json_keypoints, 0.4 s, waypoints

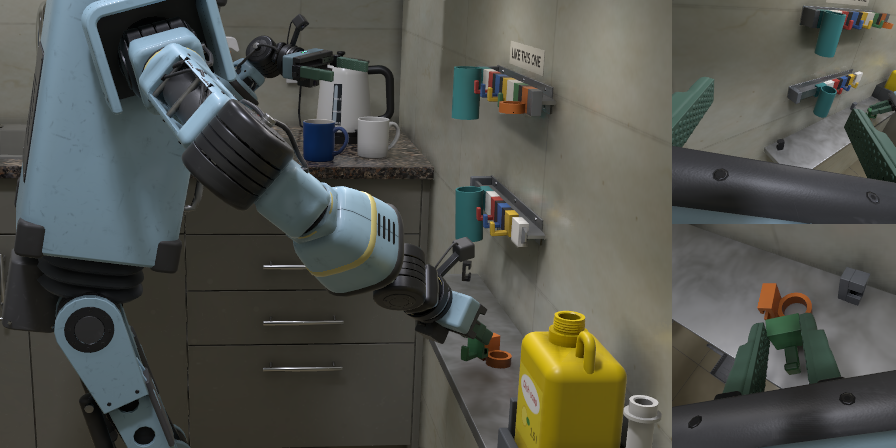R 439 -415 61, 73 37 -58, 45 -89 0, 27. L 456 264 370, 59 -80 -7, -80 -59 -9, 110. Base. Camera -167 -1626 572, 30 92 -25, 95 -30 2
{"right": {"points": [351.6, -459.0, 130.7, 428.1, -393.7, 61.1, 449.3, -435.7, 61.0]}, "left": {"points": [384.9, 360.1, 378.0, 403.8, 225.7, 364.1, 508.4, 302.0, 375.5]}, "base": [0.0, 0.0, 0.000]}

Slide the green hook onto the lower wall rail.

{"right": {"points": [370.9, -423.0, 217.7, 468.0, -409.0, 147.9, 468.9, -429.1, 148.0]}, "left": {"points": [385.0, 360.1, 377.8, 403.9, 225.7, 364.0, 508.5, 302.0, 375.4]}, "base": [0.1, 0.1, 0.000]}
